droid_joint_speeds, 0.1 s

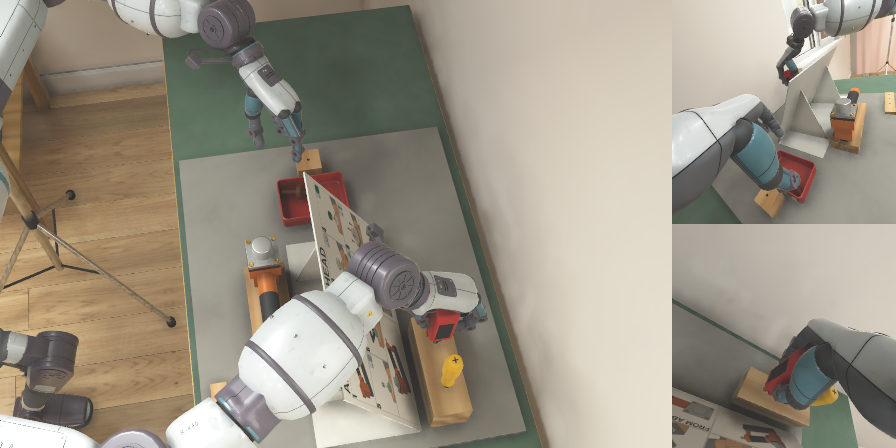R joints 137 17 -91 64 72 -68 42, 1000 19 179, 3 -3 -100, 99 15 2, 36, tips 21 28 153, 29 84 154, 5 85 154. L joints -13 98 60 111 119 -47 -7, 687 355 194, 6 -36 -93, -83 50 -25, 47, tips 22 -12 153, 22 -104 155, 9 -54 93. Torso joints 273. Base. Camera 816 -545 1465, -1 50 -87, 100 4 2

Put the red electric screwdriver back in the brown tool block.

[0.00, 0.01, 0.00, 0.03, -0.01, 0.00, 0.02, 0.80, -0.009, -0.106, 0.020, -0.004, 0.071, 0.016, -0.004, 0.040, 0.010, 0.00, 0.00, 0.00, 0.00, 0.00, 0.00, 0.00, 0.60, 0.000, 0.000, 0.000, 0.000, 0.000, 0.000, 0.000, 0.000, 0.000, 0.000, 0.000, 0.000, 0.00]
